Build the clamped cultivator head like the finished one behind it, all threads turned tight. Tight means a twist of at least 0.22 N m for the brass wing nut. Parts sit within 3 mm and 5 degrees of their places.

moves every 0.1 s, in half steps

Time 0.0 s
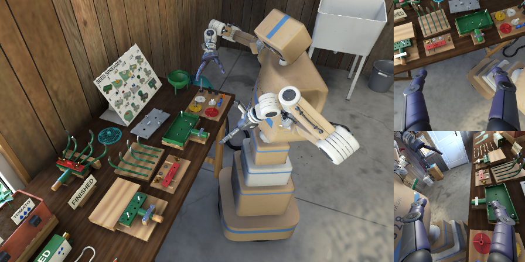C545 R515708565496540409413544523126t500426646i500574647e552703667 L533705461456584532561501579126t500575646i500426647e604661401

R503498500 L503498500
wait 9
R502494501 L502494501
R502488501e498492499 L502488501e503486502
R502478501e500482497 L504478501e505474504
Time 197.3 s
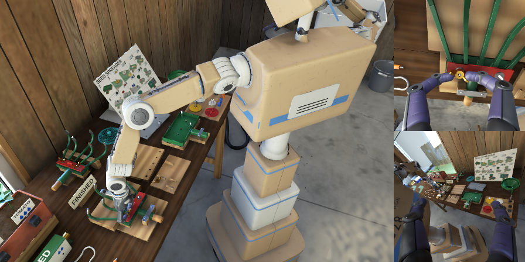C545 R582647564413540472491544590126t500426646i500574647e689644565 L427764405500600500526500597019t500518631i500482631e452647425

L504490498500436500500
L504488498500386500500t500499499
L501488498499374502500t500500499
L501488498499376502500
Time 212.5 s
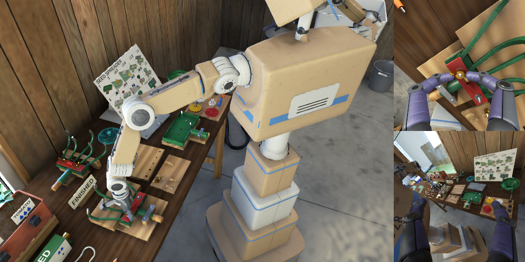C545 R582648564413540472491544590126t500426646i500574647e690644565 L427765405500600500441500581020t500519630i500482631e452647425

L503498500500426500500
Lt500499500
hold
Li500501500
L501496498500504500500
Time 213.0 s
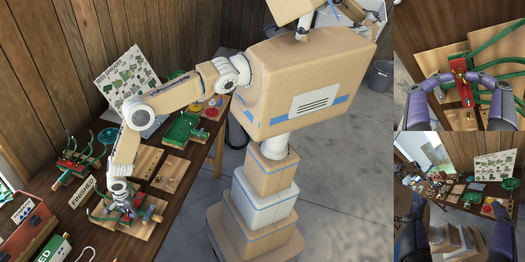C545 R582648564413540472491544590126t500426646i500574647e689644565 L427765405500600500417500556019t500518630i500482631e453647425

L503496500500518500500
L503496500500532500500
L501496498500540500500
L502496497500542500500
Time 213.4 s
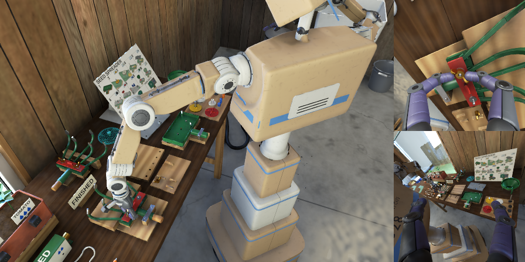C545 R582647564413540472491544590126t500426646i500574647e689644565 L427764405500600500429500571018t500518630i500483631e453647425

L503498500502540501500
L503498500502540501500
L503498500500542500500
L503496500500500500500
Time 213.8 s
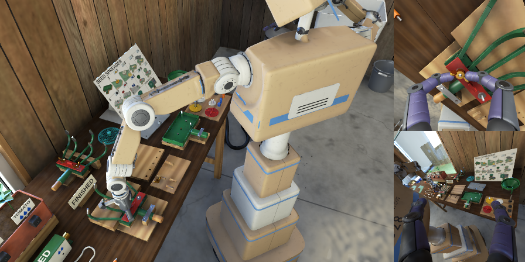C545 R582647564413540472491544590126t500426646i500574647e689644565 L427764405500600500452500588019t500518630i500482631e453647425

hold
Lt500500499
hold
hold
L501496498500498500500t500501500i500499500
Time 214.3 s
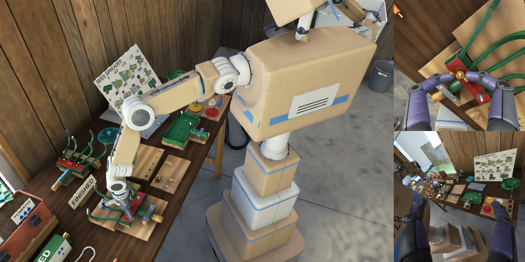C545 R582647564413540472491544590126t500426646i500574647e689644565 L427764405500600500445500584019t500518630i500482631e453647425

L501492498500484500500t500503500i500498500
L503482500500468500500
L503450500500466500500t500501500i500498500
L503418500500472500500
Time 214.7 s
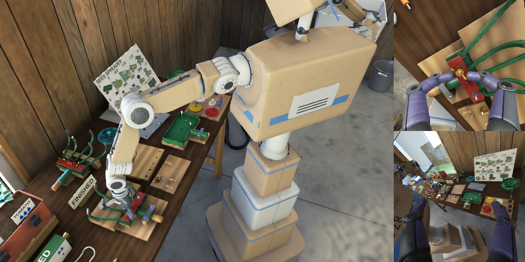C545 R582648564413540472491544590126t500426646i500574647e689644565 L427760405500600500432500573024t500521630i500481631e452642424

L507398510
L517406527500498500500
L532438555500506500500
L544470582501510498500
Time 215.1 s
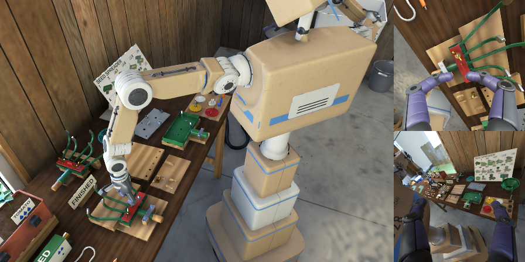C545 R582647564413540472491544590126t500426646i500574647e689644565 L430743411499600500429499570024t500520630i500480631e453621422

L551490596501512498500
L553496598501514498500
L551498596500514500500
L552500595500512500500
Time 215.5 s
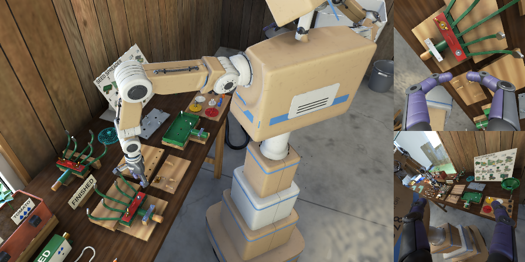C545 R582648564413540472491544590126t500426646i500574647e689644565 L440742431499600500436499576024t500520630i500480631e453617423

L554502599500512500500
L551510594501512498500
L540540574501510498500
L530570551500508500500
